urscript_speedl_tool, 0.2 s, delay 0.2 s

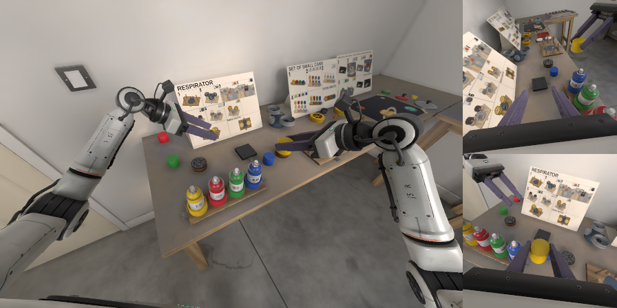R 177 334 388, -52 62 59, 74 -1 67, 48. L -78 345 468, 72 61 32, 41 0 -91, 63. Base. Head 6 45. Camera 532, 0 70 71, 100 0 0

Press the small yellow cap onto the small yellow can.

speedl(in_tool([0.047, -0.224, 0.070, 0.14, 0.00, -0.13]), a=5) # right
rq_move(165) # right
speedl(in_tool([0.000, 0.000, 0.000, 0.00, 0.00, 0.00]), a=5) # left
rq_move(130) # left
set_base([0.000, 0.000, 0.00])
set_head([0.00, 0.00])
